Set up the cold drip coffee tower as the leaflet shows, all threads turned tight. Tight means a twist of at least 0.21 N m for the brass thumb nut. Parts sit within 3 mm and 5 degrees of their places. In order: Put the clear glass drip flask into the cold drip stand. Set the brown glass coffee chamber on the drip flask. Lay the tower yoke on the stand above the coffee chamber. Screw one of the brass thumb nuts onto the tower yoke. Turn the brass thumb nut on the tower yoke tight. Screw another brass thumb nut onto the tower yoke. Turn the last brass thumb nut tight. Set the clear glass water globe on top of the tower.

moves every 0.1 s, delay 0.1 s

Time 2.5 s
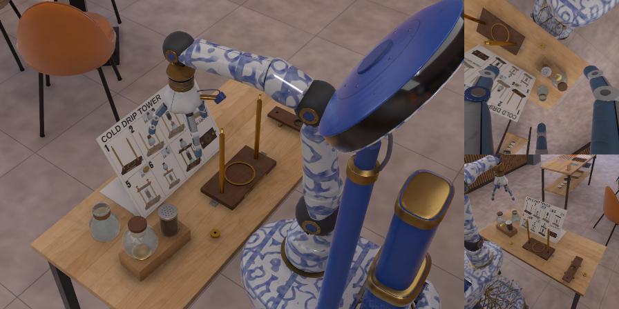C545 R474748520500600500445500417142t500418647i571541647m429541647e548693484

hold
hold
R493508500500503500500t500504500i497498500m503498500
R485517501500507500500t500509500i492495500m508495500
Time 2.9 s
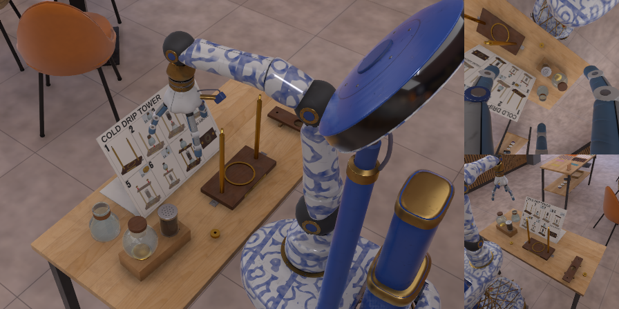C545 R474748521500600500444500417142t500418647i571541647m429541647e548693484

R477525501500508499500t500512500i490494500m510494500
R472530501500508499500t500510500i491495500m509495500
R468535502500508500500t500508500i491495500m509495500
R465539502500508500500t500506500i491495500m509495500
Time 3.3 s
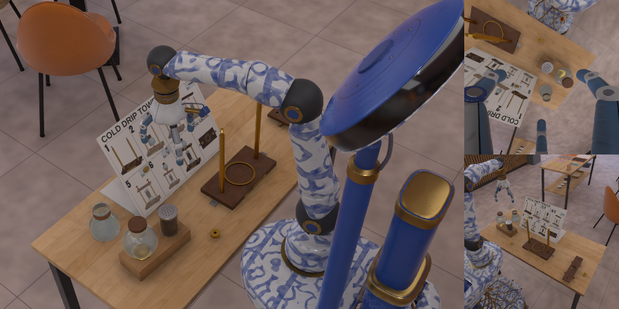C545 R462762521501600500434501425119t500432647i559534647m441534647e536696489

R464540501500507500500t500505500i491495500m509495500
R463540501501507501500t500506500i491495500m509495500
R464541502501508501500t500507500i491495500m509495500
R463541502500508501500t500507500i491495500m509495500
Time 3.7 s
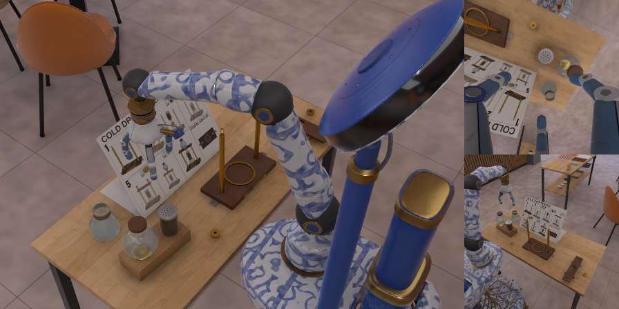C545 R446779522502600500426501433098t500439647i548528647m452528647e521702493

R463541502500508501500t500508500i496498500m504498500
R463540502501508502500t500508500i496498500m504498500
R463540501501508502500t500508500
R463540502501508501500t500503500i490494499m510494499
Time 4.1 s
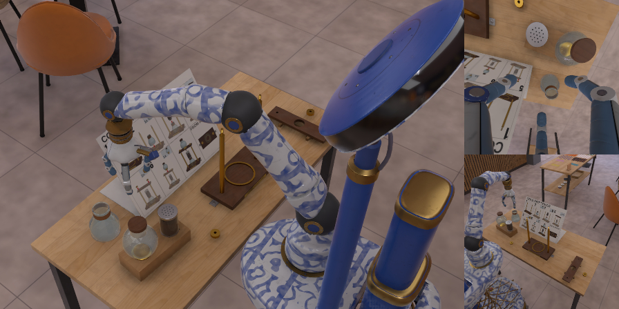C545 R433795522502600500419501441085t500448647i543525647m457525647e509710496

R464539502501508501500t500498500i499499500m501499500
R466537501500507501500t500501500i499499500m501499500
R471532501500507502500i504502500m496502500
R475527501501508502500
